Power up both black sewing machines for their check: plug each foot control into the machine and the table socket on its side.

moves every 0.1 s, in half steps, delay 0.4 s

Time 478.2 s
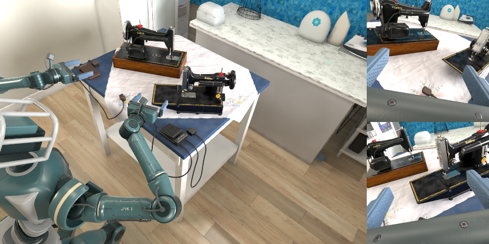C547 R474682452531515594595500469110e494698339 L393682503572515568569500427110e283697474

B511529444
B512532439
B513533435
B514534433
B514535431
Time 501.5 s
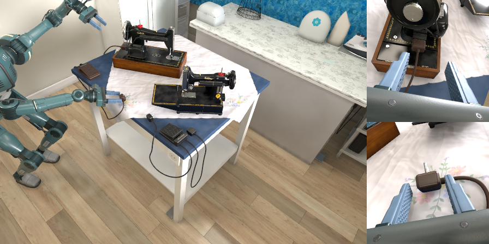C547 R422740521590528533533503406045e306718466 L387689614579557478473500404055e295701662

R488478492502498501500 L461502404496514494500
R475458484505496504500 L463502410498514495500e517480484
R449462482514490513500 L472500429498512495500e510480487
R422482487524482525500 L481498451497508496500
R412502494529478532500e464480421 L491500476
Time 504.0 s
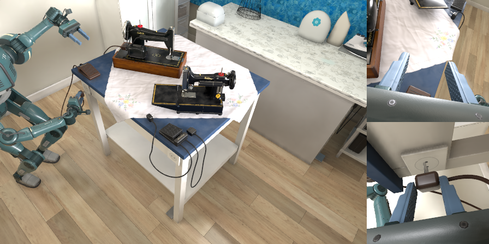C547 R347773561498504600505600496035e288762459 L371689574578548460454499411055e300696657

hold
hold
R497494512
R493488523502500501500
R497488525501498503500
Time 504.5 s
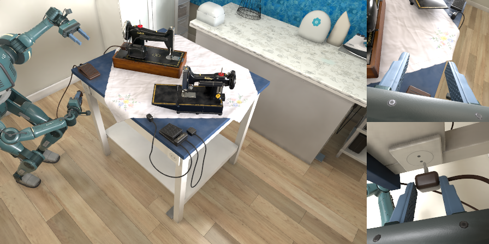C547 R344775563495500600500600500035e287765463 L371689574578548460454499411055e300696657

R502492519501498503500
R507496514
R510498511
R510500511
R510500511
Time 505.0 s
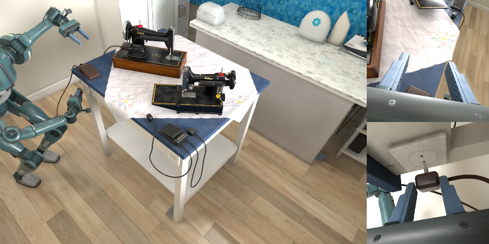C547 R343773567494499600499600501035e287765465 L371689574578548460454499411055e300696657

R510500511
R511500510
hold
hold
hold
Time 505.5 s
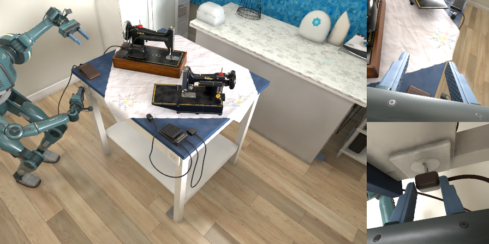C547 R346773571494499600499600501035e290764470 L371689574578548460454499411055e300696657

R508500517
R509500528500504500500
R509500537500506500500
R506500543
R506500543499504502500
R505500542 L504502506500500500500
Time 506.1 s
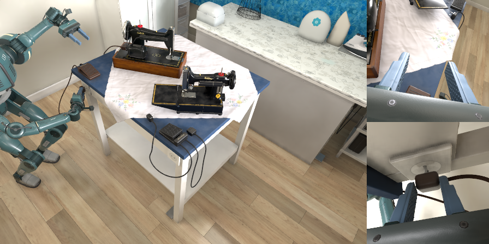C547 R347773572493499600499600501035e291763472 L371689574578548460454499411055e300696657

hold
L502502505
R501500536
R503500532
R503500521
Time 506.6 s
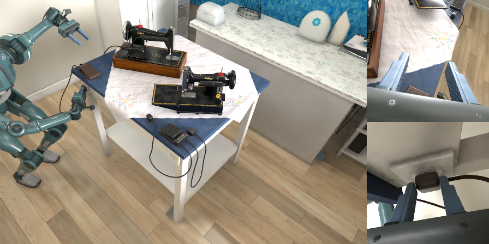C547 R348773574495499600500600501035e291763474 L371689573578548460454500411055e300696657

R500500509499500502500
R497500501501498503500
R495500497501496503500
R493500497
hold
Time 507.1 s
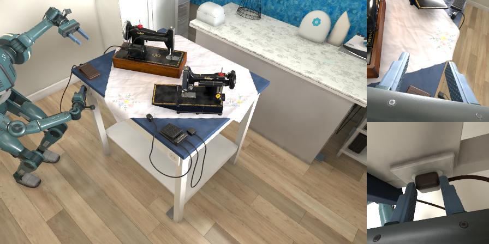C547 R348773574495499600500600501035e291763474 L371689574578548460454500411055e300696657

hold
R500498500500500500500
hold
hold
R499500497
R500500500500500500500
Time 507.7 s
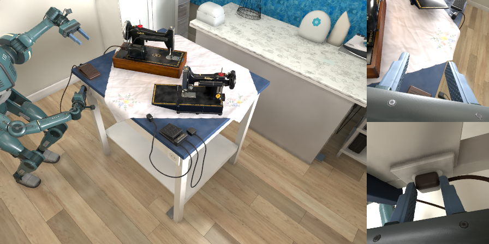C547 R348773574495499600499600501035e291763474 L371689574578548460454500411055e300696657

hold
hold
hold
R500500500500500500520
hold
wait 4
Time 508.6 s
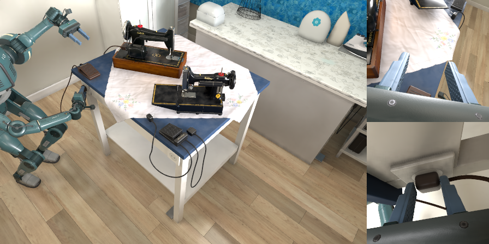C547 R348773574495500600500600500041e291763474 L371689574578548460454500411055e300696657

hold
R499500479502498501500
R497500450
R493490426495502497500
R487474414488506492500
R478458415480510486500
R471448422475514484500
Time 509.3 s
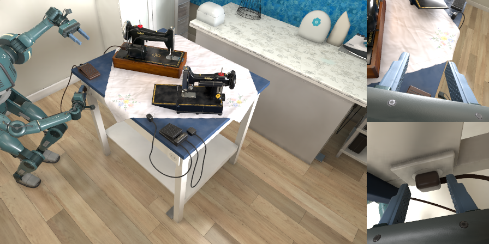C547 R348773572494499600500600501055e291763473 L371689574578548460454500411055e300696657

R468438427471518482500
R470434428470518479500
R479430428468518478500
R487428430466520477500
R496426429465520477500
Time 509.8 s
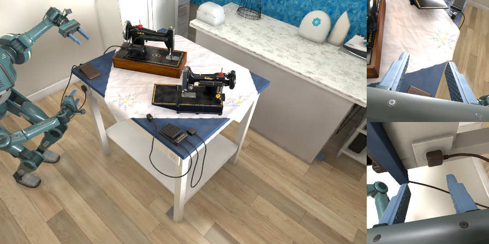C547 R344765550503514599508599486055e285756446 L371689574578548460454500411055e300696657

R505424429464520478500
R511420430464522478500
R515418432463524476500
R517418431461524475500
R517420431461524475500
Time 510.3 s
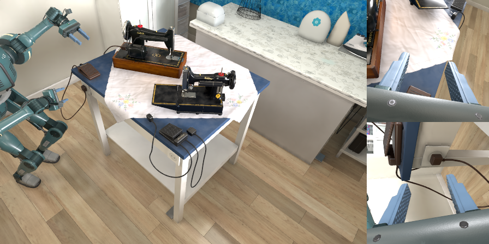C547 R339744528531543585523583450055e275718420 L371689574578548460454500411055e300696657

R516418428463524476500
R516418428462524478500
R516416428462524478500
R516416428463524476500e477452507
R516418428463522476500e479456508
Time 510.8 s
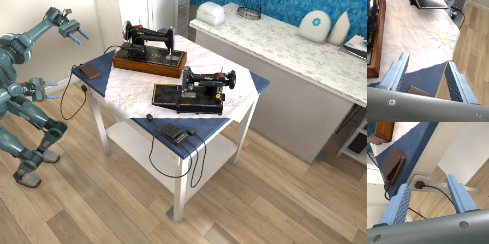C547 R343725510557557559525556421055e267700417 L371689574578548460454500411055e300696657

R513420431462522478500e482460509
R511432443469520481500
R508452460478514485500
R505474476488508492500
R502490490
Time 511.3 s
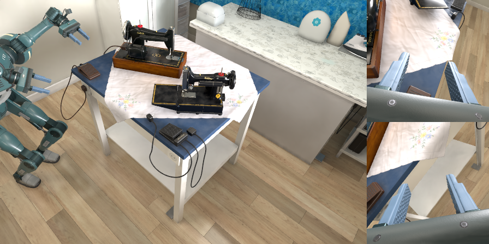C547 R348701489580556522513519403055e260687418 L371689574578548460454500411055e300696657

R501498498498500499500
hold
hold
hold
hold
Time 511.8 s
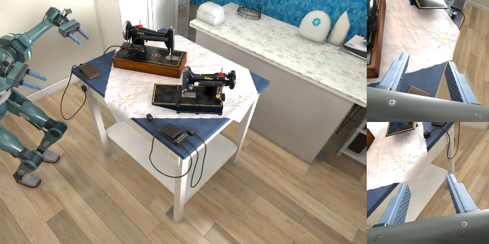C547 R350689479587548503503501400055e258683419 L371689574578548460454500411055e300696657

B502499500
B505497500
B508494501
B510492501
B513491502
B517489502
B520487502
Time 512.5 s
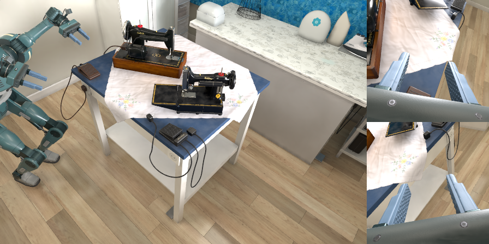C547 R351689478588548503503500400055e260683417 L372689573578548460454500411055e301696655

B523484502
B525483503
B528481503
B530479503
B533477503
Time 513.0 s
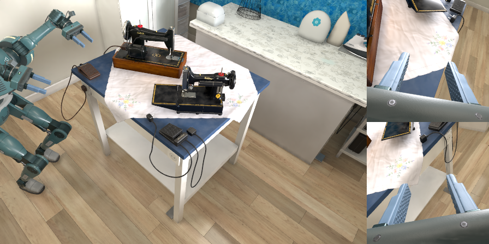C547 R358689472588548504504500400055e266683411 L378689567578548460455500411055e307696650

B536476504
B538475504
B540473504
B542471504
B544470505
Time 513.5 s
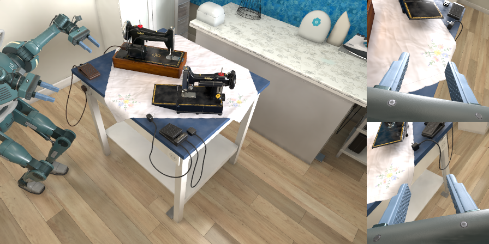C547 R372689459588548505505500400055e281683397 L391689554579548461456500410055e319696636

B546469505
B548467505
B550466505
B552465505
B553464505
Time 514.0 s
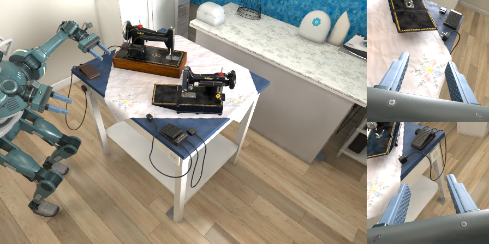C547 R392689441587548506507500400055e302683378 L410689537579548462457500410055e336696617

B554464506
B555463506
B555462506
B556462506
B557462506
